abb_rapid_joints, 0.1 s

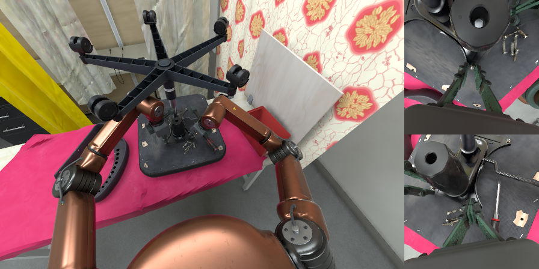R joints 56 47 -26 102 -119 89 12, 656 -125 91, 39 27 -88, 57 -82 0, 0. L joints 81 29 -46 72 -113 104 156, 661 12 96, 8 -3 -100, -96 -25 -7, 20. Torso joints 260. Camera 174 -23 797, 54 -18 -82, -32 -95 0
T_ROB_R: MoveAbsJ [56.0,46.6,-26.2,102.1,-119.0,89.0,11.9], vmax, fine, tool0;
T_ROB_R: g_MoveTo 0.0;
T_ROB_L: MoveAbsJ [81.5,28.9,-45.6,72.5,-113.5,103.5,156.3], vmax, fine, tool0;
T_ROB_L: g_MoveTo 19.9;
Set_torso [259.8];

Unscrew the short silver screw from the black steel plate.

T_ROB_R: MoveAbsJ [55.7,46.4,-26.5,101.8,-119.4,88.7,11.8], vmax, fine, tool0;
T_ROB_R: g_MoveTo 0.2;
T_ROB_L: MoveAbsJ [82.8,29.8,-48.5,72.2,-111.1,101.7,121.4], vmax, fine, tool0;
